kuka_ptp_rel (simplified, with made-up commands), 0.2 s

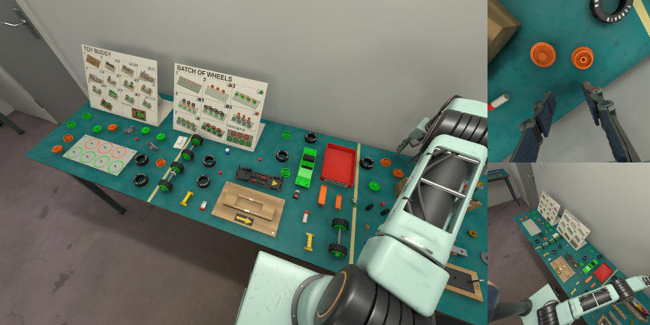R joints 19 76 -11 42 12 51 -1, 713 -287 71, 18 -9 -98, 45 89 0, 46. Torso joints 402. Base. Camera -13 160 767, 53 20 -82, 35 -94 0

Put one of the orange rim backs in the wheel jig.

PTP_REL {A1 -1.18, A2 -1.39, A3 0.59, A4 2.89, A5 -0.36, A6 0.53, A7 -1.27}
